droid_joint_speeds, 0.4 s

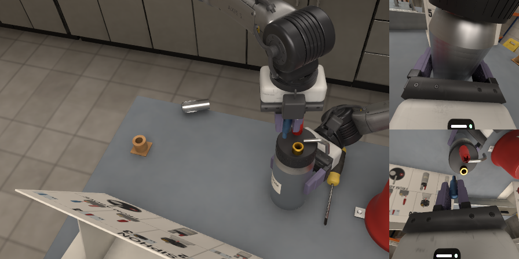R joints 104 16 -93 65 102 -96 33, 632 -81 293, 0 0 -100, -28 96 0, 17. L joints 85 11 -126 94 -28 -65 -50, 605 -59 91, 88 -47 -1, -47 -88 0, 78. Torso joints 282. Camera 1090 -32 843, -56 -27 -78, -33 94 -9

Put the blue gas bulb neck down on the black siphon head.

[-0.03, -0.07, -0.04, 0.02, 0.01, 0.08, 0.13, 0.88, 0.00, 0.00, 0.00, 0.01, 0.00, 0.00, 0.00, 0.30, -0.002]
